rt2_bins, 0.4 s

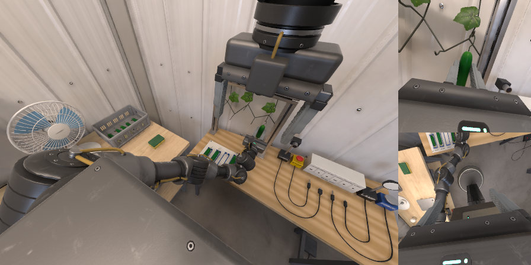R 312 55 622, 0 0 -100, 0 -100 0, 110. L 728 14 245, 98 -5 21, -5 -100 0, 26. Base. Camera 118 42 782, 58 35 -74, 52 -85 0

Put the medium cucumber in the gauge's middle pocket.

0 128 128 128 128 128 128 0 122 128 137 129 129 128 216 128 128 128
